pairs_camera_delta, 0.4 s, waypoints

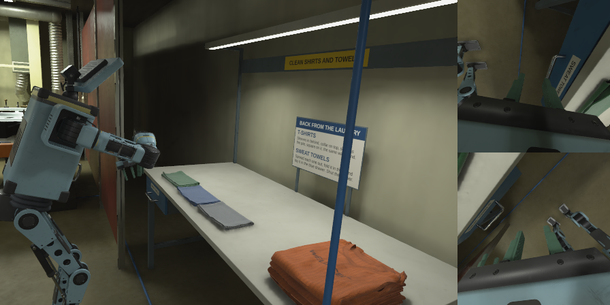R -504 117 1798, -7 97 22, -2 21 -98, 41. L -635 161 2024, 25 95 18, 88 -30 36, 37. Base. Camera 1404, 6 -98 -20

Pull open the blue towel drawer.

R: position x=+23 y=+1 z=+2 rotation rx=+0.8 ry=-27.3 rz=-6.9 | L: position x=+16 y=+23 z=+1 rotation rx=-0.6 ry=+3.2 rz=-7.6
